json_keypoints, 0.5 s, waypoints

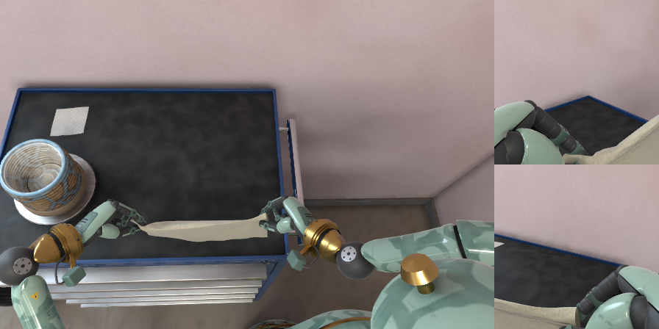R 321 127 1101, 4 64 -77, 100 0 5, 0, tips 13 34 103, 14 47 104, 6 38 52. L 314 358 1101, -1 -68 -73, -96 20 -17, 0, tips 5 -39 102, 14 -44 105, 5 -38 53. Camera 110 199 1774, 44 -6 -90, -3 -100 5
{"right": {"points": [316.3, 50.0, 1193.3, 311.4, 126.7, 1100.6, 331.3, 126.7, 1101.7], "thumb": [13.5, 34.3, 103.5], "index": [13.7, 46.8, 104.3], "middle": [5.5, 37.5, 52.1]}, "left": {"points": [315.1, 439.9, 1189.2, 304.3, 360.4, 1099.4, 323.6, 356.4, 1102.9], "thumb": [4.9, -38.7, 102.0], "index": [14.2, -44.4, 104.9], "middle": [5.4, -38.2, 52.8]}}

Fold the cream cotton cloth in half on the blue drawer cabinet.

{"right": {"points": [355.9, 51.7, 1196.8, 354.4, 126.3, 1102.3, 374.4, 126.3, 1104.1], "thumb": [13.5, 42.3, 100.5], "index": [14.7, 39.3, 101.4], "middle": [5.5, 37.5, 52.0]}, "left": {"points": [356.5, 437.9, 1192.8, 346.9, 360.5, 1101.1, 366.2, 356.6, 1104.5], "thumb": [13.5, -42.6, 101.5], "index": [14.8, -38.5, 102.7], "middle": [5.4, -38.3, 52.8]}}
